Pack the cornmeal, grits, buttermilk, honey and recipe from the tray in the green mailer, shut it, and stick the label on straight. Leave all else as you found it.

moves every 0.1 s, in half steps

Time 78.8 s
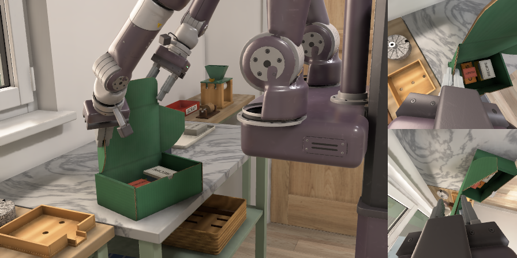C515 R466557573445581478581545464042e538457567 L440578522475581554591500542006e502483476

R493492490
R486486482
R478488489498500499500
R475492504498500496500
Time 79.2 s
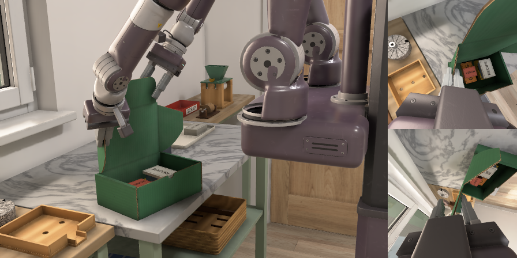C515 R463555571446581477582544464042e537457566 L441577522475581554591500542006e502483476

R473496513498502496500
R475498517498502496500
R477498518498500493500
R475498517498500493500
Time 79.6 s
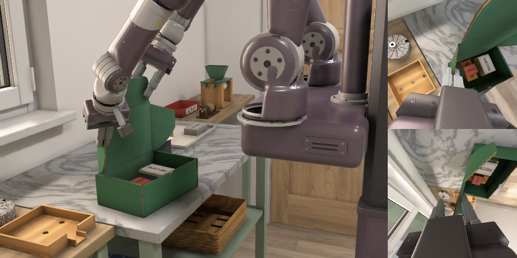C515 R457555574450583476584540462042e532459568 L440577522475581554591500542006e502483475

R474498518496502495500
R475498517498502496500
R475500514498502496500
R476498509498502496500
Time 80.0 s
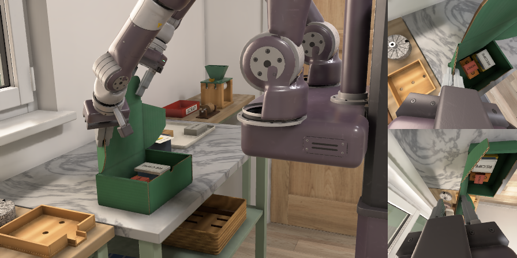C515 R451556578453585475585535460042e528462570 L440577522475581554591500542006e502483475

R490490490
R499484467500500500500
R499482447
R490484436498500499500
